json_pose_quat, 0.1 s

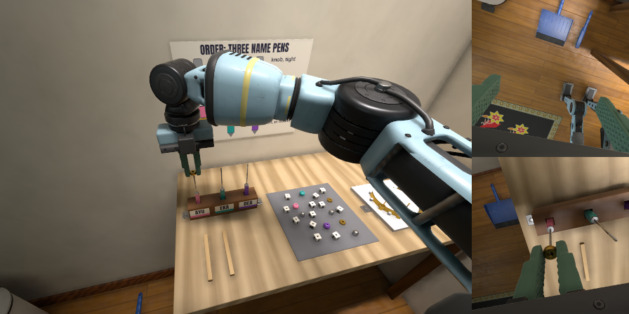R 593 -36 165, -1 0 -100, -8 -100 0, 15. L 489 381 245, 0 0 -100, 0 -100 0, 110. Base. Head -18 36. Camera 222 -27 463, 77 -25 -59, -31 -95 0
{"right": {"position": [0.593, -0.036, 0.165], "rotation": [0.001, 0.999, -0.042, -0.006], "gripper": 0.015}, "left": {"position": [0.489, 0.381, 0.245], "rotation": [0.000, 1.000, 0.000, 0.001], "gripper": 0.110}, "base": [0.000, 0.000, 0.000], "head": [-0.315, 0.630]}

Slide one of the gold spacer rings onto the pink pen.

{"right": {"position": [0.593, -0.036, 0.150], "gripper": 0.000}}
